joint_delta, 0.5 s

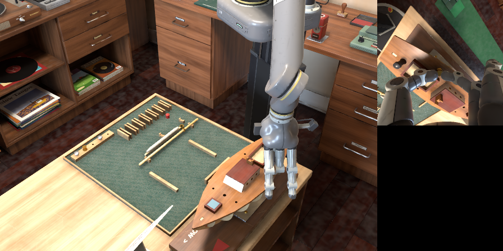R joints -68 51 -6 89 -5 48 -20, 325 543 978, 0 -1 -100, 42 91 -1, 5, tips 0 -17 158, 30 111 168, 0 12 160, -30 106 171. Torso joints 927. Base. Camera 888 1158 1806, -34 -69 -64, -89 46 -2

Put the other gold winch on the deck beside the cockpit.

R500481499506493516496514t500494500i500506495m500508500r500514491
